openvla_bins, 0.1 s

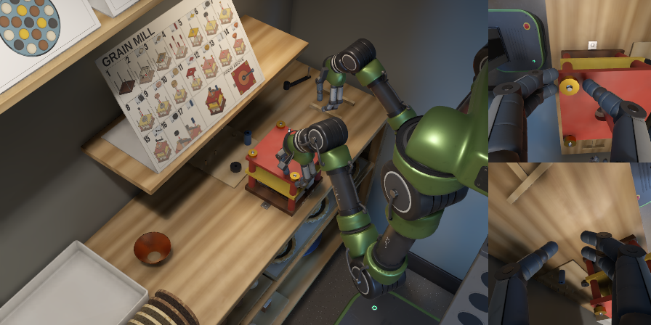R 246 -187 1866, -17 70 69, 41 69 -59, 29, tips 0 -24 145, 12 23 146, -12 23 146. L 134 35 1634, -4 62 78, -74 -55 39, 32, tips 0 26 145, 12 -23 146, -12 -23 147. Base. Camera 1427, 1 -65 -76

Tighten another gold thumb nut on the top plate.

128 128 128 128 128 128 59 128 128 128 128 128 128 128 128 128 127 123 123 128 126 126 62 128 128 128 128 128 128 128 128 128 128 128 128
